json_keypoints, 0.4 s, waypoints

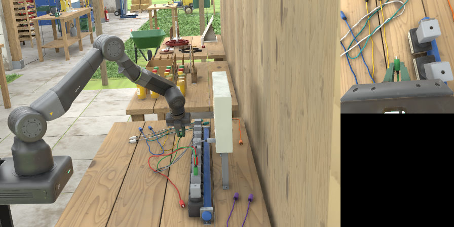R 601 442 56, 4 43 -90, 100 -10 0, 15. Base. Camera 742 -1509 794, -9 95 -31, 100 7 -7
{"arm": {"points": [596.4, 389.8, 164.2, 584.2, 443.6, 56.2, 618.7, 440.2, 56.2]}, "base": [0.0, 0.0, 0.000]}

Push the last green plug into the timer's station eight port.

{"arm": {"points": [593.5, 362.0, 244.2, 598.0, 414.9, 136.2, 617.2, 409.4, 136.1]}, "base": [-0.1, 0.0, 0.000]}
